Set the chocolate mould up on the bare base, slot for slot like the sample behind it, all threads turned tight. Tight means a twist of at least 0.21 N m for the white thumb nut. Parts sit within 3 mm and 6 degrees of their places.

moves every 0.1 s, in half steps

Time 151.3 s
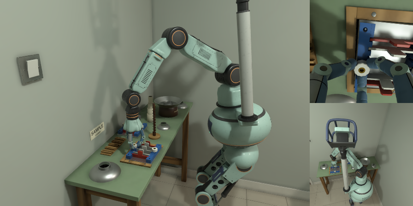C519 R470645506500600500563500422021t500482646i517509646m485510646e523518531

R500500500501618501500
R500498500500620500500i470485479m528481479
R500498500500620500500
R500500500500622500500
R501498499500620500500t500524486m527481479
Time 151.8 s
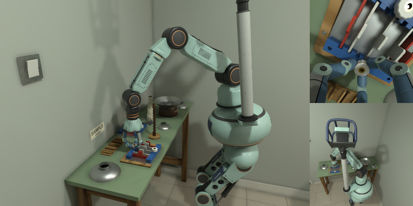C519 R470645506500600500457500410020t500482646i517508646m485510646e523518530

R500498500500620500500
R500498500501620499500
R500498500501620499500
R500498500500616500500
R500498500501594501500
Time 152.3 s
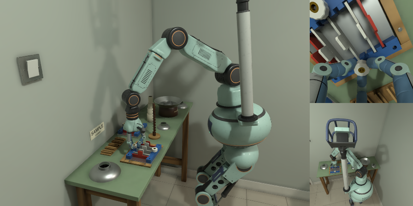C519 R470645506501600500400501497020t500482646i517509646m485510646e523518531

R500498500501572501500t500525486i470486479m527480479
R500498500500560500500
R500498500500558500500
R500498500500560500500
R500498500500560500500
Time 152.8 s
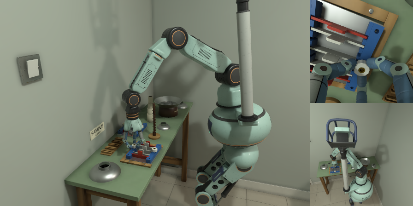C519 R470645506500600500417500555020t500482646i517509646m485510646e523518531

R500498500500558500500
R500498500500558500500
R500498500500558500500i469487479m526479479
R499498501503558500500
R497498500503560500500t500524486i468489480m524477480
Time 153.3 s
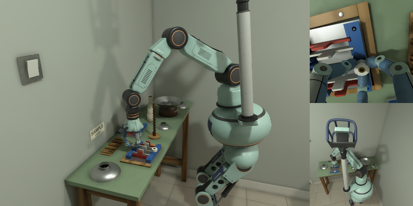C519 R471645506500600500457500590020t500482646i518507645m486511646e523518531

R499498499500558500500
R499498501500544500500
R499498501500528500500i467491479m522475480
R500500500500496500500
Rt501524486i466493479m521474480
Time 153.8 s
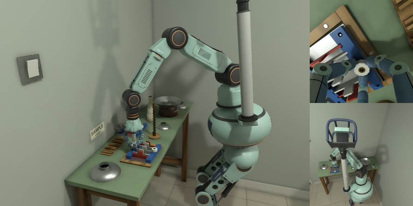C519 R471646506500600500485500599020t500482646i518506645m487512646e523518531

hold
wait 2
Rt501519490i475490485m520482485
Rt500507497i490498496m506493496
Rt500499500i501501500m499500500
Rt500497500i502502500m497501500
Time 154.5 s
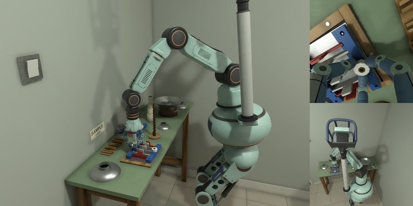C519 R471645506500600500482500598024t500480647i520507646m485513646e523518531

Rt500496500i503502500m496501500
hold
hold
Rt500499500i499502500m498500500
Rt500499500i499502500m498500500
Rt500499500i499503501m497499501
Rt500499500
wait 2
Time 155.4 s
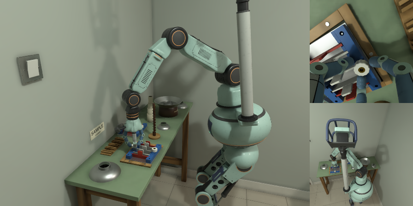C519 R471645506501600500482500598032t500476646i521512647m479512647e523518531

R500488500
R501470499t500494500i505503500m495503500
R506440497t500482500i515509500m485509500
R512414495t500480500i517510500m483510500
R520402493500498500500i514508500
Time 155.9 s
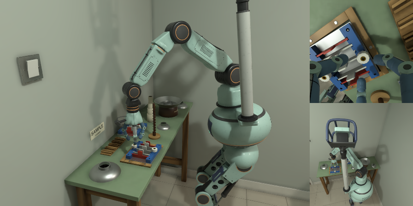C519 R472633506500600500483500598058t500462647i532518647m468518647e528510532

R525402491
R525418491
R519438494500500500500
R512462495
R506480497
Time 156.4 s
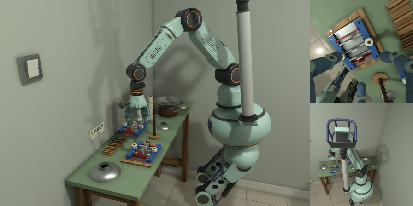C519 R477614504499600499482500598073t500455646i539522647m461522647e539498535

hold
hold
hold
hold
hold
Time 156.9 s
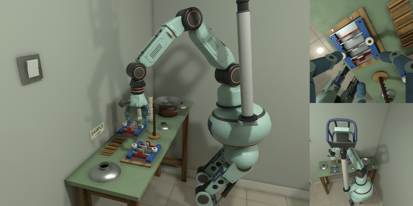C519 R478613504500600500482500598073t500455646i539522647m461522647e539498535

hold
hold
hold
hold
hold
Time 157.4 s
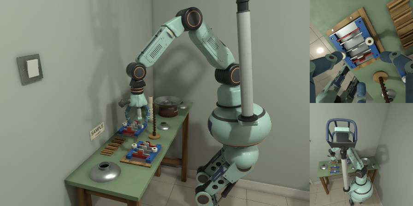C519 R478613504500600500482500598073t500455646i539522647m461522647e539498535

done
